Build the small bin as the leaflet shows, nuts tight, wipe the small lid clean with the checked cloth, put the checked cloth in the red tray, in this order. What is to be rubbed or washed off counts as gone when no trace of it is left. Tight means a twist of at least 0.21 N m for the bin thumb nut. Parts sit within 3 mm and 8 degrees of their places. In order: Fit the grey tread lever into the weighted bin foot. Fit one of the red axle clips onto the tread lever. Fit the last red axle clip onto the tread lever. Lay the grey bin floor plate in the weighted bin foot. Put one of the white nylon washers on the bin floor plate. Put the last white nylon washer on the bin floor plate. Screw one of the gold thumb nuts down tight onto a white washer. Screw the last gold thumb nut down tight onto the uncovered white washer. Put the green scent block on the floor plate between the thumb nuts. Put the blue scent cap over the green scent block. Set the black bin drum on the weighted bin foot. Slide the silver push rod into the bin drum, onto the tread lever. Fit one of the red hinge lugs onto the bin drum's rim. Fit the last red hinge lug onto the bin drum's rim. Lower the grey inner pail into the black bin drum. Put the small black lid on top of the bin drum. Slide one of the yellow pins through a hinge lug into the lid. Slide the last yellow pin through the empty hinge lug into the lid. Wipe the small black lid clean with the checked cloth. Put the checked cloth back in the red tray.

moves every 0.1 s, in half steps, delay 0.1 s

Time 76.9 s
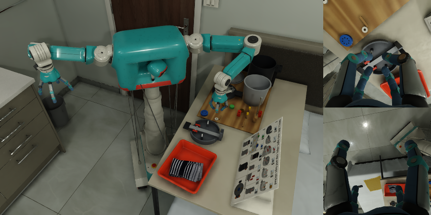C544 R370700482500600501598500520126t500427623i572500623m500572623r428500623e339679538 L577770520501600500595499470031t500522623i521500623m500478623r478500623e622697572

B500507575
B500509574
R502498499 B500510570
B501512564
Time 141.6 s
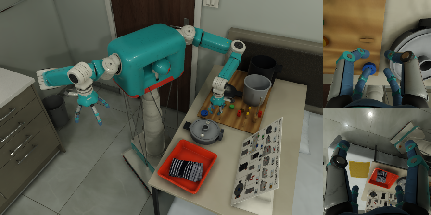C544 R419700445500600501581500558126t500427623i572500623m500572623r428500623e367679483 L579789536501600499537498407043t500528623i529500623m500472623r471500623e610721596

L557506589502504502500
L557508589500504500500
L557512587500504500500
L549518576500504500500
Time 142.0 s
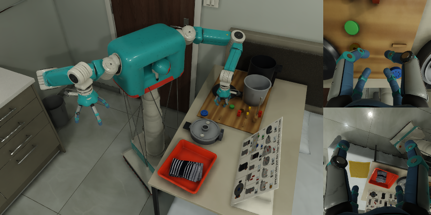C544 R419700445500600501581500558126t500427623i572500623m500572623r428500623e367679483 L592792555500600499534499406043t500528623i529500623m500472623r471500623e613716617

L538520559500504500500
L521512534502504500500
hold
L500498502500500500500
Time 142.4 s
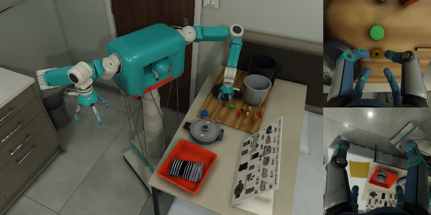C544 R419700445500600501581500558126t500427623i572500623m500572623r428500623e367679483 L598795566500600500531500405043t500528623i529500623m500472623r471500623e612712629

hold
hold
L498524500
L498548500
L498548500e499526486
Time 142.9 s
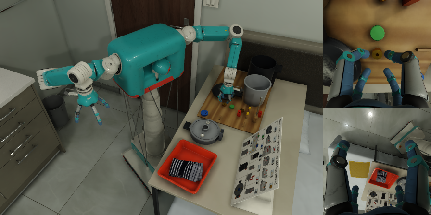C544 R419700445500600501581500558126t500427623i572500623m500572623r428500623e367679483 L598797566500600500531500405043t500528623i529500623m500472623r471500623e612713629

L500534500
L500518500
hold
hold
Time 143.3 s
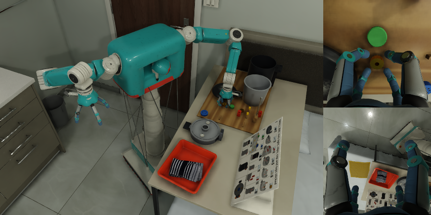C544 R419700445500600501581500558126t500427623i572500623m500572623r428500623e367679483 L598805565500600500531500405043t500528623i529500623m500472623r471500623e612717627

Lt500496500i495500500m500505500r505500500
Lt500495500m500506500
Lt500495500i495500500r506500500
Lt500495500i495500500m500506500r506500500
Lt500495500i495500500m500506500r506500500
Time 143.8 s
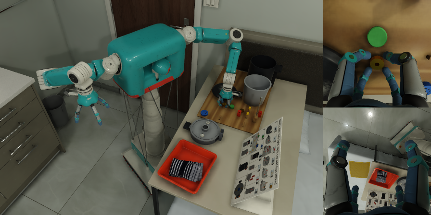C544 R419700445500600501581500558126t500427623i572500623m500572623r428500623e367679483 L598806565500600500531500405034t500524623i525500623m500476624r475500623e612717627

Lt500495500i495500500m500506500r506500500
Lt500495500i494500500m500506500r506500500
Lt500499500i494500500m500502500r506500500
Lt500498499i498500499m500503499r503500499
